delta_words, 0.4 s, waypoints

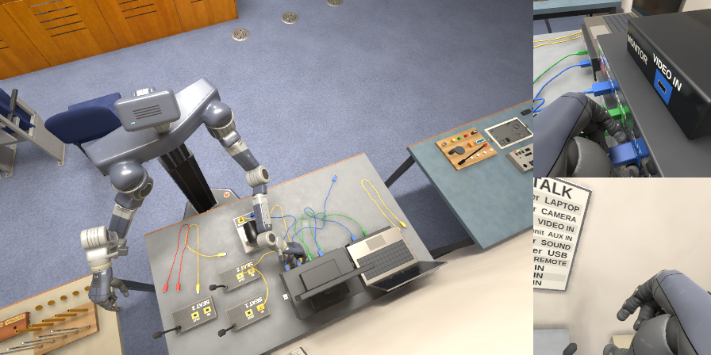R -488 999 10, 29 89 -37, -13 -34 -93, 17, tips 15 25 125, 15 69 126, 7 43 75, -10 40 66, -22 39 60. L 153 1350 179, 21 82 -54, -93 0 -37, 16, tips 14 -26 124, 15 -70 125, 6 -44 69, -10 -41 62, -22 -40 56. Base. Camera 1477, 0 90 43, 100 0 0

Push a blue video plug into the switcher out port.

R right 0 tipaway 0 open 1t500500500i500500499m500500500r500500500l500500500 L left 2 down 1 away 6 close 1t501500500i500501500m500500503r500500503l501500503 B500500500
